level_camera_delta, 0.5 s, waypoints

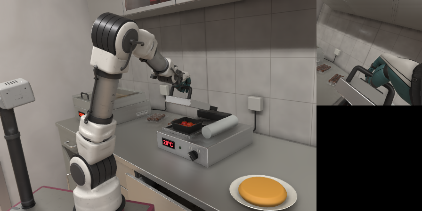R 87 259 1262, 9 83 55, 49 -52 70, 0, tips 16 45 122, 22 56 126, 5 43 122, -13 47 122. Camera 551, -2 25 97, 100 9 0

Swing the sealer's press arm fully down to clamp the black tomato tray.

R470567477501499500500t503528484i498476489m500497498r500500500
